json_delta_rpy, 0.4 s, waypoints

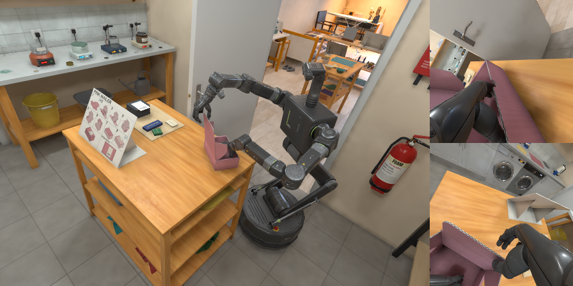R 646 -59 1103, -22 -1 -98, 97 3 -22, 30, tips 15 24 125, 24 69 125, 6 70 125, -10 40 66, -21 39 60. L 511 0 866, 27 -3 -96, -1 100 -3, 96, tips 15 11 122, 21 -100 126, 4 -106 125, -12 -107 122, -28 -103 103. Base. Camera 1000 1013 1807, -30 -74 -60, -95 30 11

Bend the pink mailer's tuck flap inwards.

{"right": {"position": {"x": -0.6, "y": 0.1, "z": -3.9}, "grip": 0.27, "thumb": {"thumb_x": 0.0, "thumb_y": 4.5, "thumb_z": 0.0}, "index": {"index_x": 0.0, "index_y": -1.9, "index_z": 0.0}, "middle": {"middle_x": 0.0, "middle_y": -3.0, "middle_z": 0.0}, "ring": {"ring_x": -0.1, "ring_y": -0.5, "ring_z": -0.4}, "little": {"little_x": 0.0, "little_y": 0.1, "little_z": -0.6}}, "left": {"position": {"x": -0.9, "y": 1.8, "z": -10.5}, "rotation": {"roll": 0.6, "pitch": 0.5, "yaw": 0.0}, "grip": 0.87, "thumb": {"thumb_x": 4.1, "thumb_y": -3.9, "thumb_z": 1.4}, "index": {"index_x": 1.0, "index_y": 9.6, "index_z": 1.8}, "middle": {"middle_x": -0.1, "middle_y": -0.1, "middle_z": 0.0}, "ring": {"ring_x": 0.1, "ring_y": -0.3, "ring_z": 0.1}, "little": {"little_x": 0.1, "little_y": -0.9, "little_z": -0.2}}, "base": {"forward": 0.0, "left": 0.1, "turn_left": 0.0}}
